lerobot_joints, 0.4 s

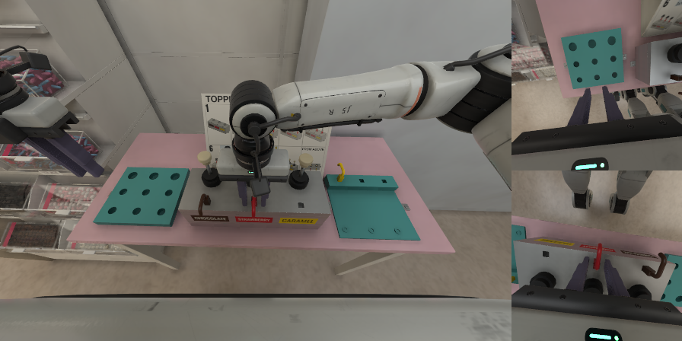R joints 96 14 -95 108 -86 85 95, 354 4 121, 0 0 -100, 3 100 0, 36. L joints 111 77 -97 112 -81 101 -146, 385 384 206, 0 0 -100, -3 -100 0, 28. Torso joints 354. Base. Head 0 52. Camera 145 0 514, 61 0 -79, 0 -100 0
{"right_j1.pos": 96.0, "right_j2.pos": 13.6, "right_j3.pos": -95.3, "right_j4.pos": 108.1, "right_j5.pos": -85.7, "right_j6.pos": 84.6, "right_j7.pos": 95.5, "right_grip.pos": 28, "left_j1.pos": 110.7, "left_j2.pos": 77.1, "left_j3.pos": -96.6, "left_j4.pos": 112.0, "left_j5.pos": -80.6, "left_j6.pos": 100.7, "left_j7.pos": -145.9, "left_grip.pos": 22, "t1.pos": 354.0, "forward.pos": 0.0, "left.pos": 0.0, "turn_left.pos": 0.0, "pan.pos": 0.0, "tilt.pos": 52.1}

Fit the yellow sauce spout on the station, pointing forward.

{"right_j1.pos": 97.5, "right_j2.pos": 13.7, "right_j3.pos": -93.6, "right_j4.pos": 108.1, "right_j5.pos": -83.7, "right_j6.pos": 86.1, "right_j7.pos": 95.3, "right_grip.pos": 28, "left_j1.pos": 110.7, "left_j2.pos": 77.2, "left_j3.pos": -96.6, "left_j4.pos": 112.1, "left_j5.pos": -80.6, "left_j6.pos": 100.7, "left_j7.pos": -145.9, "left_grip.pos": 22, "t1.pos": 354.1, "forward.pos": 0.0, "left.pos": 0.0, "turn_left.pos": 0.0, "pan.pos": 0.1, "tilt.pos": 52.1}
